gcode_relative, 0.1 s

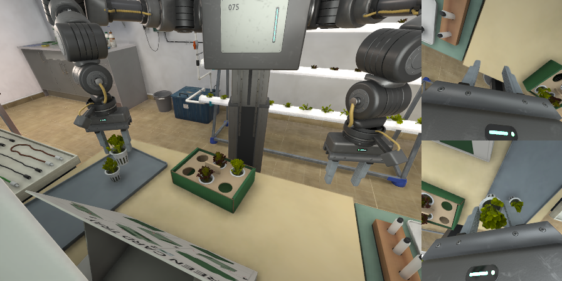R 511 -359 195, 0 0 -100, 31 -95 0, 52. L 513 253 169, 0 1 -100, 4 -100 -1, 50. Base. Camera 926 27 533, -81 -20 -55, -21 98 -4

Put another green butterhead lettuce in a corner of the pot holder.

T1 G91 G1 X-2.2 Y24.1 Z-1.4 A0.0 B-0.1 C-6.0 S49.9
